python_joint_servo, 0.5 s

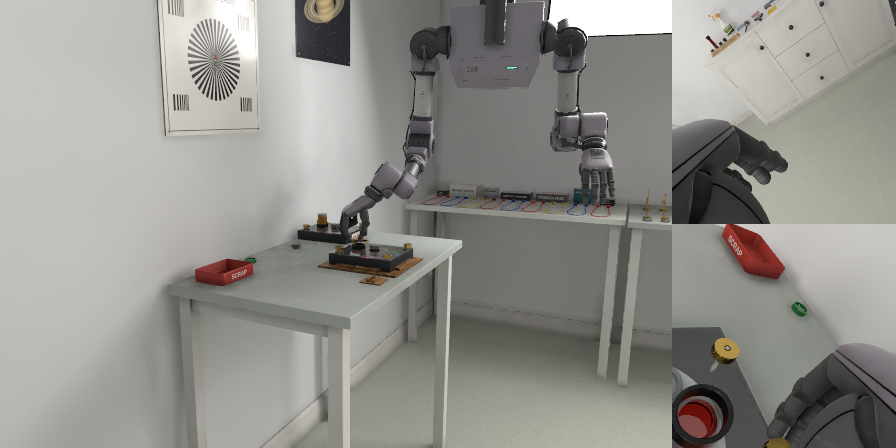R joints -14 4 87 -35 -63 82, 338 -388 62, 0 0 -100, 40 -92 0, 16, tips 15 30 124, 22 61 125, 5 61 126, -12 43 56, -28 40 51. L joints -30 3 133 1 -66 3, 310 280 215, 0 0 -100, -100 0 0, 96, tips 15 12 123, 26 -105 124, 5 -107 125, -16 -106 122, -40 -102 103. Torso joints 677. Base. Camera 1988 88 434, -93 -30 -19, -31 95 0
right.servo_j([-0.246, 0.066, 1.519, -0.610, -1.091, 1.424])
right.gripper.move(0.016)
right.move_thumb(0.015, 0.030, 0.124)
right.move_index(0.022, 0.061, 0.125)
right.move_middle(0.005, 0.061, 0.126)
right.move_ring(-0.012, 0.043, 0.056)
right.move_little(-0.028, 0.040, 0.051)
left.servo_j([-0.520, 0.060, 2.324, 0.025, -1.156, 0.045])
left.gripper.move(0.096)
left.move_thumb(0.015, 0.012, 0.123)
left.move_index(0.026, -0.105, 0.124)
left.move_middle(0.005, -0.107, 0.125)
left.move_ring(-0.016, -0.106, 0.122)
left.move_little(-0.040, -0.102, 0.103)
torso.move(0.677)
base.move(0.000, 0.000, 0.000)

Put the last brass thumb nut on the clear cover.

right.servo_j([0.093, 0.051, 1.205, -0.432, -1.747, 2.315])
right.gripper.move(0.001)
right.move_thumb(0.018, 0.044, 0.120)
right.move_index(0.021, 0.054, 0.123)
right.move_middle(0.005, 0.054, 0.123)
right.move_ring(-0.012, 0.042, 0.057)
right.move_little(-0.027, 0.039, 0.051)
left.servo_j([-0.520, 0.060, 2.324, 0.026, -1.157, 0.045])
